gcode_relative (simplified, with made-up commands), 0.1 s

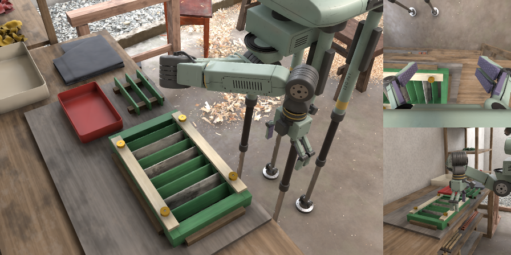R 402 311 187, 0 0 -100, 0 100 0, 120. Base. Camera 1007 748 981, -39 -59 -71, -83 56 0

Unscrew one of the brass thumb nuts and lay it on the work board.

G91 G1 X1.7 Y-1.1 Z-0.5 A0.0 B0.0 C-3.2 S120.0
